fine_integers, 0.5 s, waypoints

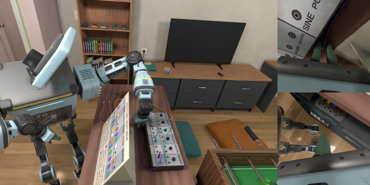R 286 10 60, -17 50 -85, 95 31 -1, 0. L 388 461 17, -24 5 -97, -16 -99 -1, 16. Base. Camera 1005 -9 781, -68 48 -55, 54 84 7
28558,990,6033,-15648,-21454,-4387,0,38809,46053,1660,-30786,2457,3794,1569,0,0,0

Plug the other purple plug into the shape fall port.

28617,960,6074,-15648,-21453,-4387,32,38280,46061,1744,-30821,2472,3982,0,16,-3,-2
